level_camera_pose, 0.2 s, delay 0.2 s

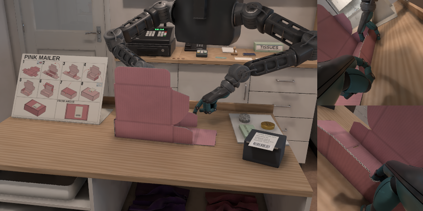R -45 529 1266, 0 100 3, 1 3 -100, 38, tips 15 20 124, 21 72 125, 4 74 125, -12 75 122. L 215 508 1258, -6 100 -2, 96 6 28, 0, tips 33 -78 94, 29 -110 121, 6 -40 64, -10 -38 59. Base. Camera 547, 0 34 94, 100 0 0
R489632567500600503501503400038t500500500i500500500m500500500r500500500 L554627565494600498596506528000t500500500i500500500m500500500r500500500 B500500500

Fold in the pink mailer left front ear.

R489635567500600504500504400044i500509502m500503502r500501500
